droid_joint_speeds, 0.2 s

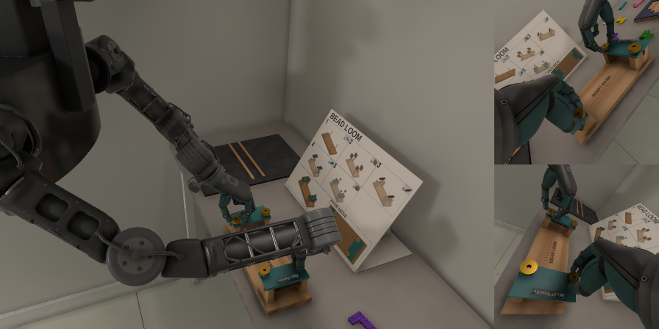R joints 59 13 -53 51 84 -79 -75, 616 -60 96, 0 -1 -100, -16 99 -1, 20, tips 15 27 125, 24 63 126, 6 62 125, -10 40 66. L joints 26 27 -57 121 3 -98 67, 441 71 97, -1 1 -100, -99 -16 1, 20, tips 16 -27 124, 24 -62 125, 6 -63 125, -10 -40 66. Torso joints 410. Base. Camera 586 -791 866, -11 82 -56, 99 14 0

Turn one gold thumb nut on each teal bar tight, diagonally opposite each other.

[-0.42, 0.46, 0.07, 1.07, -0.56, 0.81, 1.84, 0.96, 0.005, 0.024, -0.006, -0.001, -0.007, -0.004, 0.000, -0.011, -0.007, 0.000, 0.000, -0.008, 0.08, 0.55, 0.05, 0.16, 0.80, 1.09, -1.12, 0.96, 0.001, -0.032, -0.009, -0.002, 0.016, -0.003, 0.000, 0.018, -0.005, 0.000, 0.000, -0.005, 0.000, 0.000, 0.000, 0.00]
